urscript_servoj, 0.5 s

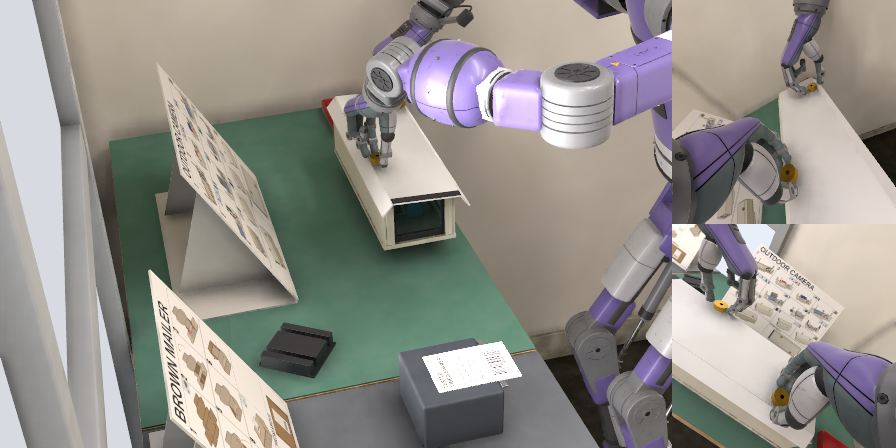R joints 106 71 -87 136 52 -75 70, 434 -208 126, 0 0 -100, 100 2 0, 30, tips 15 24 125, 24 69 125, 6 69 125, -10 40 66. L joints 112 28 -92 87 103 -53 -22, 528 -19 127, 0 0 -100, -24 97 0, 30, tips 15 -24 125, 24 -69 125, 6 -69 126, -10 -40 66. Torso joints 462. Base. Camera 908 1471 959, -17 -83 -53, -97 24 -6
servoj([1.8554, 1.2306, -1.5197, 2.3809, 0.9107, -1.3016, 1.2191]) # right
rq_move(177) # right
set_thumb([0.015, 0.024, 0.125]) # right
set_index([0.024, 0.069, 0.125]) # right
set_middle([0.006, 0.069, 0.125]) # right
set_ring([-0.010, 0.040, 0.066]) # right
servoj([1.9557, 0.4973, -1.6115, 1.5170, 1.8022, -0.9173, -0.3904]) # left
rq_move(176) # left
set_thumb([0.015, -0.024, 0.125]) # left
set_index([0.024, -0.069, 0.125]) # left
set_middle([0.006, -0.069, 0.126]) # left
set_ring([-0.010, -0.040, 0.066]) # left
set_torso([0.462])
set_base([0.000, 0.000, 0.0000])

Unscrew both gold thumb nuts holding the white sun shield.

servoj([1.8681, 0.9923, -1.5302, 2.3460, 0.8941, -1.7954, 1.8704]) # right
rq_move(208) # right
set_thumb([0.015, 0.031, 0.125]) # right
set_index([0.024, 0.065, 0.125]) # right
set_middle([0.006, 0.063, 0.125]) # right
servoj([1.8401, 0.3122, -1.4018, 1.1324, 2.0001, -1.3673, -1.1675]) # left
rq_move(207) # left
set_thumb([0.015, -0.030, 0.125]) # left
set_index([0.024, -0.064, 0.125]) # left
set_middle([0.006, -0.062, 0.126]) # left
